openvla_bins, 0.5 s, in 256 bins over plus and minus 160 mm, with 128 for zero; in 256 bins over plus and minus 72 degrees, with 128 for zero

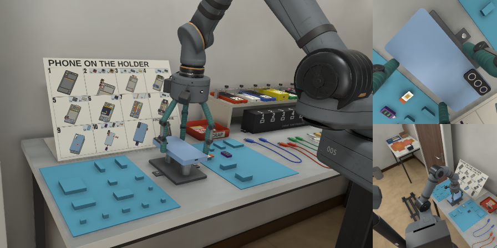R -7 64 884, -10 95 30, -82 9 -56, 114. Base. Camera 390, 10 -95 -30

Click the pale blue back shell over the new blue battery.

129 120 125 128 128 128 227 128 128 128
